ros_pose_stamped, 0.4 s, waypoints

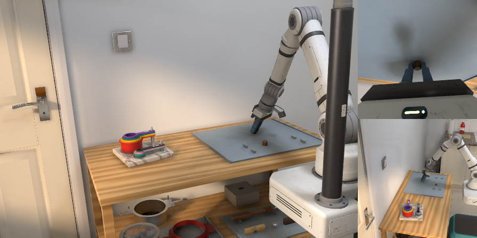R 614 -21 27, 38 21 -90, -48 88 0, 21. Base. Camera -833 854 571, 91 -32 -27, -34 -94 -6
pose: {position: {x: 0.6138, y: -0.0208, z: 0.0268}, orientation: {x: -0.241, y: 0.945, z: 0.055, w: 0.213}}
gripper: {position: 0.0213}
base: {forward: 0.0000, left: 0.0000, turn_left: 0.000}

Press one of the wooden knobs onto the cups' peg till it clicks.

pose: {position: {x: 0.6145, y: -0.0183, z: 0.0446}, orientation: {x: -0.243, y: 0.945, z: 0.055, w: 0.213}}
gripper: {position: 0.0109}
base: {forward: -0.0001, left: 0.0000, turn_left: 0.000}
